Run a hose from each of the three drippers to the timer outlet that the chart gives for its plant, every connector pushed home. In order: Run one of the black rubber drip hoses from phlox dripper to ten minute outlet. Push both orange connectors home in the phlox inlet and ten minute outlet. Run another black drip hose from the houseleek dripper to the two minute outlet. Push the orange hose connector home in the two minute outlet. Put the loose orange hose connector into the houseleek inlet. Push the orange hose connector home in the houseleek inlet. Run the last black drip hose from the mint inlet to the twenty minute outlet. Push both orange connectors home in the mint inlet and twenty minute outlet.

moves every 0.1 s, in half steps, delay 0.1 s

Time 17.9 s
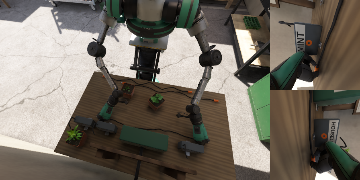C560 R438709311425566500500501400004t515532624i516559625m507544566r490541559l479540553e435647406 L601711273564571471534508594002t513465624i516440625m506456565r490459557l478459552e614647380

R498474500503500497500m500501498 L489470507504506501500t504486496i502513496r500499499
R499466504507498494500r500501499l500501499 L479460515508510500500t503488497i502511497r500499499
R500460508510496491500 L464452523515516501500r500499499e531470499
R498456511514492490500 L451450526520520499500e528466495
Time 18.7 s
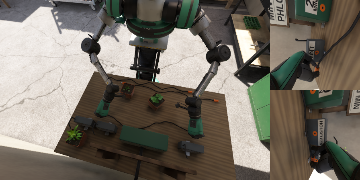C560 R437697314429571503509513401004t515532624i516559626m507545563r490543556l478542551e426641408 L588696280559575472552491585003t514466625i516440626m506455563r490457556l478458551e621638380

R484478510506470501500 L418464526527530491500t504478491i504521491
R484482510504466501500 L415468525526530489500t504476490i504523490
R482484509503462503500 L413476523526530488500t504479492i503519492
R482488509503462503500 L411480524523528484500t503486496i499513495
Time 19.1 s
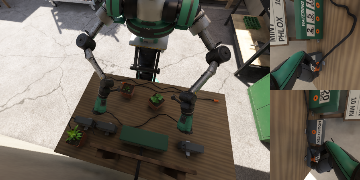C560 R434692316430571492528518406004t515532624i516559626m507545562r490543556l478542551e418637414 L572689285559577474566473570002t513465624i519441626m506455563r490457556l478458551e617636375

R479492507500460502500 L411488524519530483500t506489497i497511496
R479494507500460502500 L411492524516530482500t507489497i500511496
R479496507500460502500t502512496i502489496 L413496523516532482500i501510497
R481498507500460502500t502511497i501491497e470468530 L413500523514532482500e440494472
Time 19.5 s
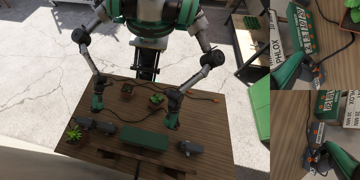C560 R430690316433569474552520417004t515532624i516559626m507545562r490543556l478542551e411633421 L554686290562573472575456550003t513466625i516441625m506455563r490457556l478458551e606636368

R483500506500460500500t502513496i502488496 L415506523512532481500t504486496i502511496
R483500504500460500500t502511497i502489497 L417510522510534481500t503484495i502514495
R484502504500462498500t502514496i502487496 L419516522508534482500t504482494i503516494
R486502503498462499500t502511496i502489496 L423518521504536483500t504479492i503518493
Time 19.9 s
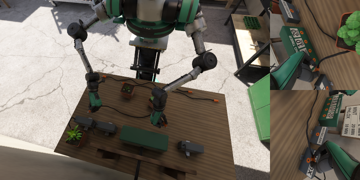C560 R427691317442569457573521435004t515533624i516559626m507545562r490543556l478542551e406627427 L537687294564568463577442528003t514466625i516441625m506455563r490457556l478458551e594636363

R488504503500464500500t501510497i502490497 L424520518502536483500t504477491i503520492
R490506502500464500500 L426524516502536483500t505475491i504522491
R492506500500466500500i501490497 L430528515501536485500
R494508499500466498500 L432530515499538486500
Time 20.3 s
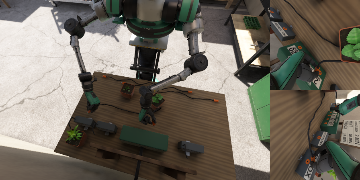C560 R425691317454569443587521455004t516533624i516559626m507545562r490543556l478542551e404622429 L522690297561561449573433508002t513465624i516441625m506455563r490457556l478458551e582636361

R498508500502468500500 L435532512497538486500
R500508500502470500500 L436534509497538488500
R504508499501472498500 L447534509496534491500
R502506500500476498500 L454530507496530493500
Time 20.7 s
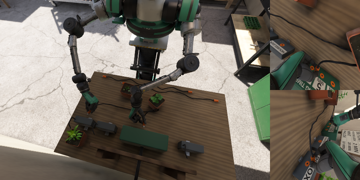C560 R425693317468569435595520475004t516533624i516559626m507545562r490543556l478542551e404621428 L508697299551554434566426490002t513465625i516441625m506455563r490457556l478458551e572638362

R502506501500482500500 L464524505497524495500
R502504500500486500500 L470518503497520497500
R504504499502490500500 L480512503498514499500
R502502500502494500500 L488508503498510499500
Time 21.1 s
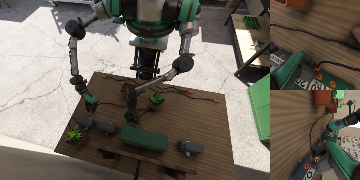C560 R426694316478569432597519488004t516533624i516559626m507545562r490543556l478542551e405625427 L500702299541551424560423481002t513465625i516441625m506455563r490457556l478458551e566639363

L496504501500506500500t505479492i503519492
R500500500500498500500 Lt505486496i502513496
L500498500500500500500t504489497i501510497
hold
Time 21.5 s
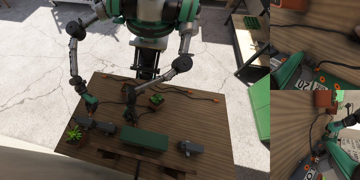C560 R426695316480570432598519491004t516533624i516559626m507545562r490543556l478542551e405625427 L498703300537550422559422478003t513465625i516441625m506455563r490457556l478458551e566639364

Rt499510497 Lt504488496
hold
R500498502
hold
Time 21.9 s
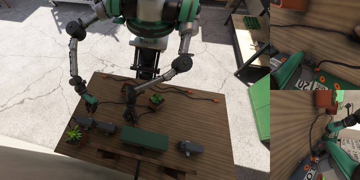C560 R426695316480570431598519491004t515533624i516559626m507545562r490543556l478542551e405625427 L498703300538550422559422478003t514466625i516440626m506455563r490457556l478458551e565639364

hold
hold
hold
hold
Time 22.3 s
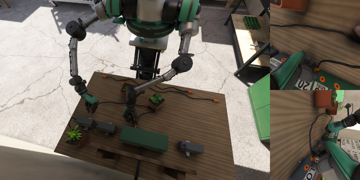C560 R426695316480570431598519491004t515533624i516559626m507545562r490543556l478542551e405625427 L498703300538550422559422478003t514466625i516440626m506455563r490457556l478458551e565639364

hold
hold
hold
hold
hold
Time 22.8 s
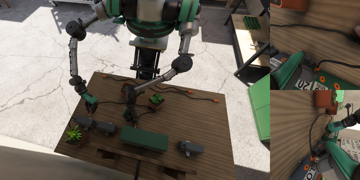C560 R426695316480570431598519491004t515533624i516559626m507545562r490543556l478542551e405625427 L498703300538550422559422478003t514466625i516440626m506455563r490457556l478458551e565639364

R490510500504496499500i502489496 L513500495500496500500t503488496
R481522498506490499500t500509497 L526500489500492500500
R477530497508488498500i502490497 L533500484500490500500
R481528496506488499500t500509498 L529500483500492500500t502489497
R484520494504494499500 L523500484
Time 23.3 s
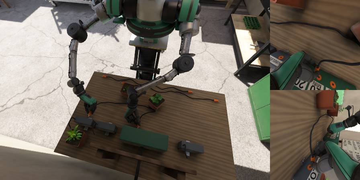C560 R423698316484572433598519497004t515533624i516559626m507545562r490543556l478542551e407628424 L502703298541550424560422481003t514466624i516440626m506455563r490457556l478458551e567639363

R487512491 L515498486
R493506489 L507498488
R498502490e507496486 L500498490
R498500490 L498500490
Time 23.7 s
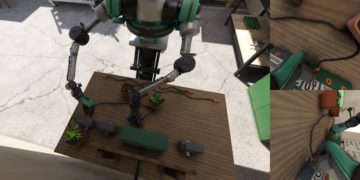C560 R421702314486574434598518500004t515533624i516559626m507545562r490543556l478542551e410630421 L505703295542550424560422482003t513466625i516441626m506455563r490457556l478458551e568639363

R496498491 L498498490
R498500490 L498500490
R497498488 L496498491
L498500492
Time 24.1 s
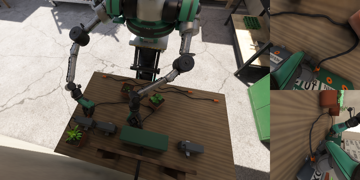C560 R420702312486574434598518500004t515533624i516559626m507545562r490543556l478542551e411630418 L505703293542550424560422482003t514466625i516441626m506455563r490457556l478458551e567638363

Rt500510497i501489496 Lt501487496i502512496
Rt501512496i502486495 L501500494t501485495i503514495
Rt501514495i502485494 Lt501483494i503516494
Rt501516494i503483493 Lt501481493i503517493
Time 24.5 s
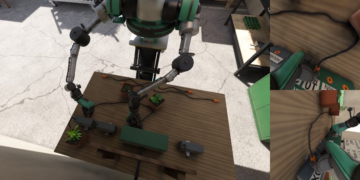C560 R420701312486574434598518500004t516533624i516559626m507545562r490543556l478542551e412630418 L505703292542550424560422482003t515466625i516441625m506455563r490457556l478458551e566638363

Rt501518494i503481493 Lt501479493i502519493
R501500494i503481492 Lt501479492i502520492
R500500492t501519493 L498502492
R499500486 L499502488i504520492
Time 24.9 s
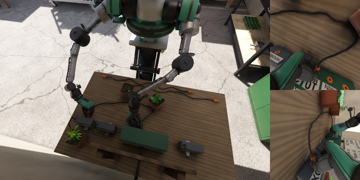C560 R420701312486574434598518500003t516534624i516559625m507545562r490543556l478542551e412630418 L505703292542550424560422482002t515465624i516441625m506455563r490457556l478458551e566638363

R498498482 L498500484
R497498480 L498500482
Rt498518494
hold
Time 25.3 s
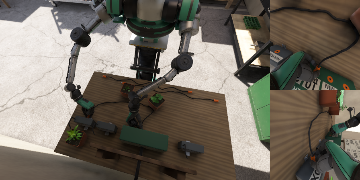C560 R420701311486574434598518500003t518534624i516559625m507545562r490543556l478542551e413630416 L504702291542550424560422482002t516465624i519441626m506455563r490457556l478458551e564637363

hold
R498500490t497511496i502486495 L500502492t499487496i500514495
R499500496t499503499i500497499 L501502496t500497499i500503499
R500502500496508501500t500499500i500501500 L502502500t500501500i500499500
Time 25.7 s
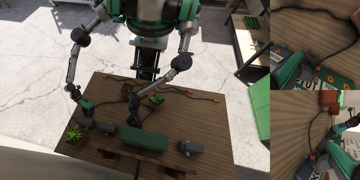C560 R420701311486574434598518500003t519535624i516560625m507545562r490543556l478542551e413630416 L504702291542550424560422482002t516465624i519441626m506455563r490457556l478458551e564637363

R503502503494514501500t500499500i500501500 L503502503t500501500i500499500
R506504517493520504500t500498500i500501500 L508504515t500501500i500498500
R509504529493522504500t500498500i500502500 L512506526t500502500i500498500
R510504533490522502500t500497500i500502500 L513506530t500504500i500496500m500501503r500501502l500501501e528504497
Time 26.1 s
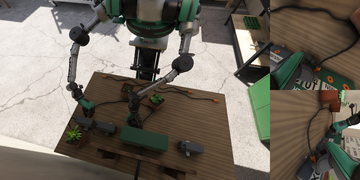C560 R420702311480571433598519491006t519532624i515562626m507545562r490543556l478542551e410630420 L505703292542550424560422482006t516468625i519439626m506455563r490457556l478458551e566638363

R511500526490520502500t500499500 L508504523t499504500i498497500m500501507r500503503l500500503
R506500515494512501500i500502500m500500501r500500501l500500501 L505502511t499503499i497498499m500502507r500502506l500501503
R503500505t498499500m500499505r500500503l501498503 Lt499501500m500500506r500501504l501502506
Rm500497506r500499503l500499503 Lm500500505
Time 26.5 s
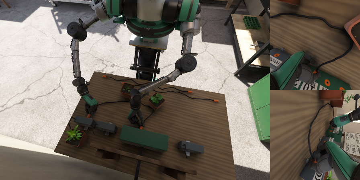C560 R421702317470567432595520477009t519531624i515564626m507545562r490543556l478542551e406627427 L506704297542550424560422482011t516472625i517435626m506457569r490460559l478459553e570639363

Rt497498501m500499507r500498506l501498505 Li499500500m500500502r500500502l500500503
Rm500500504r500499504l500500503 Lt500499500m500500502r500500502l500500502
Rm500500502r500500504l500500503 Lr500500502
Rt499500500m499500502r500500502l500500502 Lr500500502
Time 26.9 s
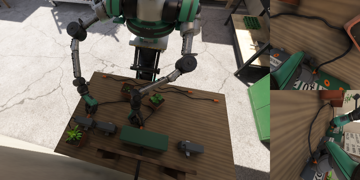C560 R421702317470567433595520477011t516529625i515566626m507543570r490541562l478540556e406627428 L507704297542550424560422482012t515472625i515435625m507457573r490460563l478460558e571639363

Rr500500502 L498498500r500500502
Rm500500502r500500502l501500501 Lm500500501r500500502
Rm500500502r500500502l501500501
hold
Rm500501502r500499501
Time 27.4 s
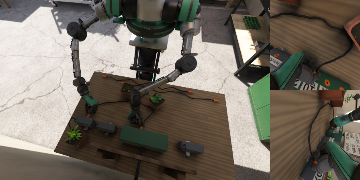C560 R422702317470567433595520477010t515529625i516566626m506543573r490541566l479540559e406627428 L506704297542550424560422482011t515472625i515435625m507457574r490460566l478461559e570639363

Rl500499501
Rt500506500i500494500 L502498500t500494499i500504500
R504498499 L506496499
Ri500493500 L508496500i500504500
R504498499t500505500i501493500 Lt500497500i501504500
Rt500505500i501493500 Li501504500
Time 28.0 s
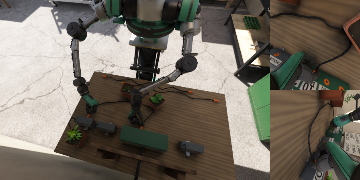C560 R422702317470567432595520477003t515534625i516560626m506544574r490540566l478539560e406627427 L507703296542550424560422482004t515467624i515438625m507457574r490460566l478461559e571638363

Rt500505500i501493500 L500500500t499498500i500504500
Rt500505498i501493498 Lt499497500i500504500
Rt501512496i502487495m500500498r500500498l501501498 Lt500497500i500504500
Rt501519494i503482494m500500497r500500497 Lt500501500
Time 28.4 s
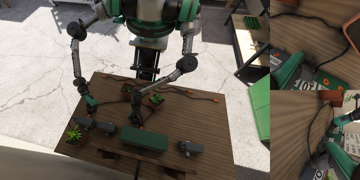C560 R422702317470567433595520477000t515535625i516554626m506544574r490540566l478539560e406627427 L507703297542550424560422482000t515464624i516443626m507457574r490460566l478461559e572639363

R498498499i503483494m500500497l501501497 L498498500t501495499i501506498m500500499
R498496499m500500497r500500497 L496496499t501489497i502511496m500500497r500500497l501500498
R497494497t501519493m500500497r500500497l501500498 L493496498t502484495i503515494
R496494491t500520493m500500497r500500497l500500498 L494496491t501485495m500500497r500500497l501500497
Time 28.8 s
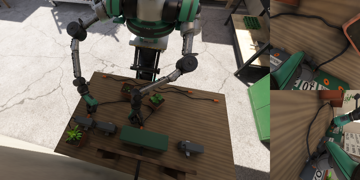C560 R422702317470567433595520477000t516536626i519553626m506544571r490540563l479540557e406627427 L507703297542550424560422482000t515464624i516445625m507457573r490460565l479461559e571638363

R494496483 L494498483m500500497r500500497
R491496473m500500497r500500497l500500498 L496498474m500500497r500500497l500500498
R490496466 L496498468m500500497r500500497l500500498
R491496465m500500497r500501497l500501498e509500477 L496500468
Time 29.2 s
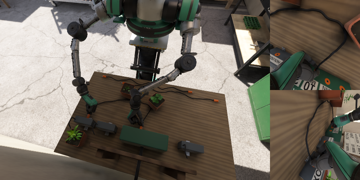C560 R421701316470568433595520478000t517536625i519552626m506544567r490540560l479540554e407627426 L506703296543550425560422482000t518463624i518445625m507457569r490460561l479460556e569638363

Lm500500497r500499497l500499498
Rm500501497l500501498
R491498473 Lm500500497l500499498
Rr500501499l500501499 Lm500499498r499499498l500499498
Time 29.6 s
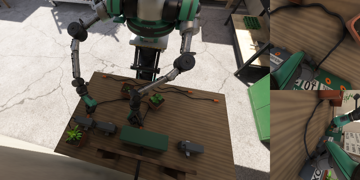C560 R421701315470568433595520478000t519535626i519552626m506544564r490541557l478541552e407627425 L506702295542550425560422482000t519463624i518445625m507457566r490459558l479460553e568638363

L501502477
R495496470
R497494470t497520493r500501499 Lm500499499r500498499
R498494467
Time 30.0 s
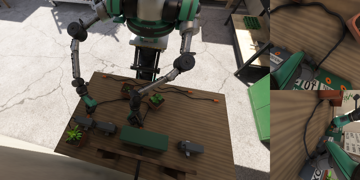C560 R421701315470569434595520478000t520535626i519552626m506545563r490542556l478542551e407627424 L506702295542550425560422482000t519463624i518445625m507456564r490458556l478459551e567638363

hold
hold
hold
R499502488 L503502487
R501500498 L503502495
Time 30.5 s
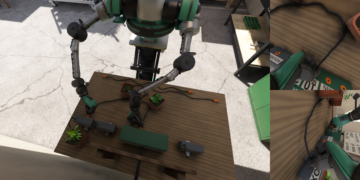C560 R422700314470568433595520478000t520535626i519552626m506545563r490542556l478542551e407627424 L506703294542550425560422482000t519463624i518445625m507455563r490457556l478459551e567638363

R503502505 L504504501
R507502511 L504502507
R507502511
Rt498519494i500485494r499501500
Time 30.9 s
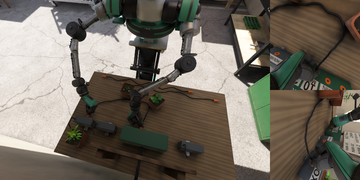C560 R422700314470567433595520477000t518535626i519551626m506545563r490542556l478542551e406626426 L506703295542550424560422482000t517463624i518445625m507455563r490457556l478459551e570638362

Rt499514497i499491497m500500501
Rm500500503r500500502l501499502
Rt502513497i501494498r500499503
Rr500499502
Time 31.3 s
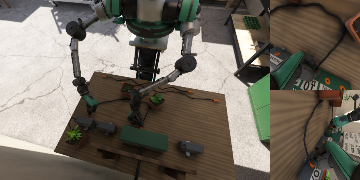C560 R423700315470567432595520477000t513538625i517547624m506545564r490543556l478542552e405626427 L506703295542550424560422482000t516463624i517445625m507455563r490457556l478459551e570638363

R500500502t503512497i501493498
Rt503512496i501492497
R501498504
Rt503504499i500502501m500499503r500499502l500499502
R501498504
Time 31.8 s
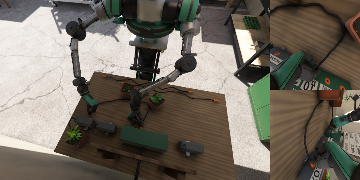C560 R423700316470567433595520477000t512539625i517548625m506545566r490542559l478541553e405625427 L506703295542550424560422482000t516463624i517445625m507455563r490457556l478459551e570638363

Rm500499505r500499504l501499503
Rt502508498i500497499m500500504r500500504l501499503
Rt502509498i500495499
Rm500500501r500500501
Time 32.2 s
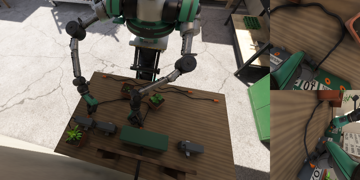C560 R423700316470567433595520477000t513540625i517550625m506543571r490541563l479539556e405625427 L506703295542550424560422482000t516463624i517445625m507455563r490457556l478459551e570638363

Rt503512496i502492497m500500499r500500499l500501499
Rt503514495i502488496m500500497r500500497l500501498
Rt503515494i502486495m500500497l501500498
Rt502506498i500495498m500500497r500500497l501501498
